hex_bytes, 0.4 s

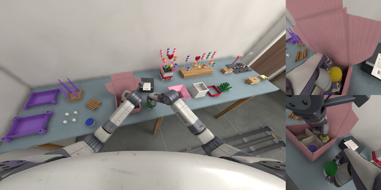R 54 625 366, -18 98 -10, -49 0 87, 31, tips 15 15 124, 15 76 125, 6 44 73, -10 40 64, -22 40 58. L -91 621 429, 20 93 32, 85 0 -52, 38, tips 15 -10 124, 15 -83 125, 7 -44 73, -10 -41 64, -21 -39 59. Base. Head 0 54. Camera 668, 0 81 59, 100 0 0

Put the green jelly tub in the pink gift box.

8038007F3800800800D897F68327F18027D77F58008017DD8017FF7D98098077EC8237FC79D8008008009C180080080080080080080080080080180F813800800800800800800800800
